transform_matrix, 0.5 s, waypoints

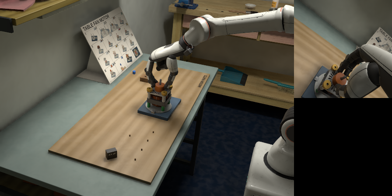R 601 -41 138, 4 -2 -100, 100 -1 4, 32, tips 21 39 176, 34 92 178, 8 92 177, -15 61 79, -31 59 72. Base. Camera 213 1103 766, 31 -81 -50, -92 -38 4
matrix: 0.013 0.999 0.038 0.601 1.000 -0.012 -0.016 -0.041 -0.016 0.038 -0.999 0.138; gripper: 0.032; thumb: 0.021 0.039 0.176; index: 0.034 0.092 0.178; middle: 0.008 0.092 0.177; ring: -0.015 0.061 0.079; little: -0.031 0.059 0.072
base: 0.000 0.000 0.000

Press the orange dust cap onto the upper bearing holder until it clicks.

matrix: 0.014 0.999 0.033 0.601 1.000 -0.013 -0.016 -0.042 -0.015 0.033 -0.999 0.138; gripper: 0.038; thumb: 0.021 0.035 0.176; index: 0.034 0.096 0.178; middle: 0.009 0.096 0.178
